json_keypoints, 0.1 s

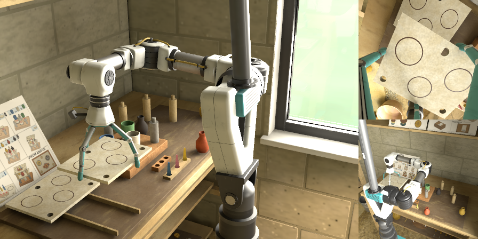R 393 179 152, 1 10 -99, -1 -99 -10, 175, tips 0 -98 194, 100 52 187, -100 52 187. Base. Camera -429 1189 887, 43 -80 -41, -88 -47 -2
{"arm": {"points": [392.6, 166.7, 271.8, 394.0, 275.7, 162.3, 392.8, 81.9, 142.6], "thumb": [0.0, -98.1, 193.7], "index": [99.7, 52.3, 186.9], "middle": [-99.9, 51.6, 187.0]}, "base": [0.0, 0.0, 0.000]}

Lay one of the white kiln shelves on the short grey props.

{"arm": {"points": [417.9, 106.7, 285.1, 419.0, 214.0, 173.9, 417.8, 19.9, 157.2], "thumb": [0.0, -89.7, 196.4], "index": [61.8, 42.1, 198.9], "middle": [-62.8, 41.4, 198.9]}, "base": [0.0, 0.1, 0.000]}
